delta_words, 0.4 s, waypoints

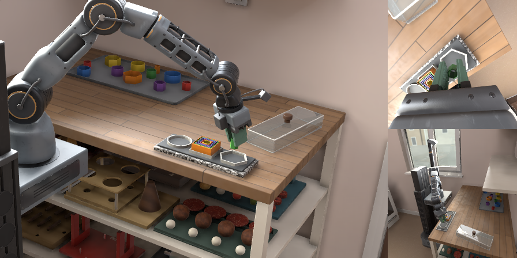R 168 741 1556, 27 95 17, 52 0 -86, 20. Base. Camera 827, 3 42 91, 100 -7 0

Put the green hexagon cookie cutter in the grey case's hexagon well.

R right 1 down 7 close 6 B500500500
